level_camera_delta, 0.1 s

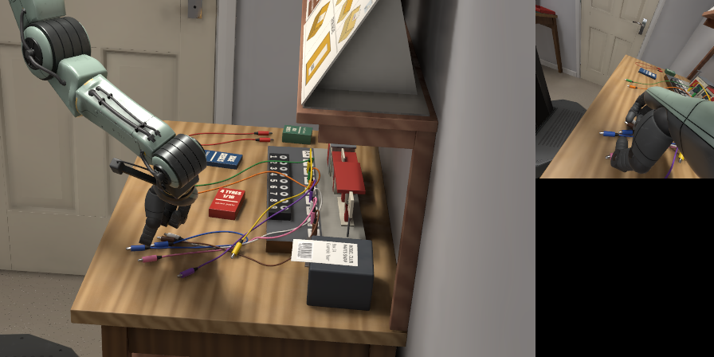R -173 826 1445, -28 96 5, 16 0 99, 20, tips 23 29 129, 23 84 130, 7 52 89, -13 48 79. Camera 866, 2 44 90, 100 -5 0

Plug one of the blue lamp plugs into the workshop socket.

R491517505500499500494t500503500i501495500m500500500r500500500
